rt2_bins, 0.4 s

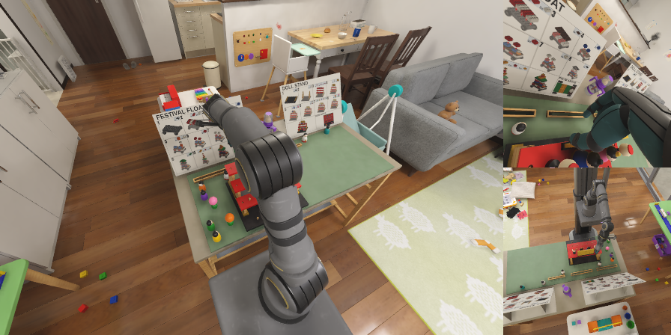R 558 -51 249, -8 -1 -100, 74 -67 -6, 19, tips 13 17 105, 13 62 106, 5 36 62. Base. Camera 11 125 728, 60 -28 -74, -42 -91 0

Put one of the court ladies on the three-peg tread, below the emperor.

0 135 138 113 128 123 69 194 128 128 128 128 128 128 128 128 128 128 128 128
